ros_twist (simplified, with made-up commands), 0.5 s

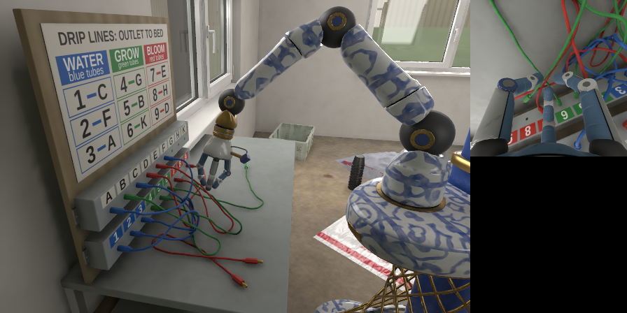R 562 -210 91, 29 11 -95, 90 30 31, 20, tips 0 -18 147, 16 9 147, -15 9 147. Base. Camera 632 582 529, -17 -90 -40, -98 18 0

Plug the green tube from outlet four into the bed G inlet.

twist: {linear: {x: 0.010, y: 0.012, z: -0.042}, angular: {x: 0.04, y: 0.01, z: 0.03}}
gripper: {position: 0.020}
thumb: {thumb_x: 0.000, thumb_y: 0.000, thumb_z: 0.000}
index: {index_x: 0.000, index_y: 0.000, index_z: 0.000}
middle: {middle_x: 0.000, middle_y: 0.000, middle_z: 0.000}
cmd_vel: {linear: {x: 0.000, y: 0.000}, angular: {z: 0.000}}
